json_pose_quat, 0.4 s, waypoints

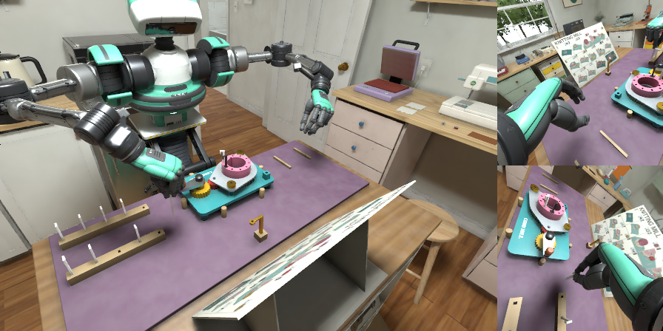R 527 -227 141, 0 0 -100, 45 89 0, 0, tips 15 38 125, 16 53 126, 6 45 64, -10 42 57, -22 41 52. L 519 253 177, 1 -47 -88, -88 41 -23, 31, tips 15 -24 124, 23 -69 125, 6 -70 125, -10 -40 66, -22 -39 60. Base. Camera 1005 -380 558, -64 52 -57, 61 79 4
{"right": {"position": [0.527, -0.227, 0.141], "rotation": [0.001, 0.230, 0.973, 0.002], "gripper": 0.000, "thumb": [0.015, 0.038, 0.125], "index": [0.016, 0.053, 0.126], "middle": [0.006, 0.045, 0.064], "ring": [-0.010, 0.042, 0.057], "little": [-0.022, 0.041, 0.052]}, "left": {"position": [0.519, 0.253, 0.177], "rotation": [0.122, 0.500, -0.831, 0.210], "gripper": 0.031, "thumb": [0.015, -0.024, 0.124], "index": [0.023, -0.069, 0.125], "middle": [0.006, -0.070, 0.125], "ring": [-0.010, -0.040, 0.066], "little": [-0.022, -0.039, 0.060]}, "base": [0.000, 0.000, 0.000]}

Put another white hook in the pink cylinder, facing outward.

{"right": {"position": [0.522, -0.170, 0.157], "rotation": [0.000, 0.484, 0.875, 0.016], "thumb": [0.017, 0.048, 0.122], "index": [0.018, 0.043, 0.122], "middle": [0.006, 0.044, 0.065], "ring": [-0.010, 0.041, 0.058], "little": [-0.021, 0.041, 0.052]}, "left": {"little": [-0.021, -0.039, 0.060]}}
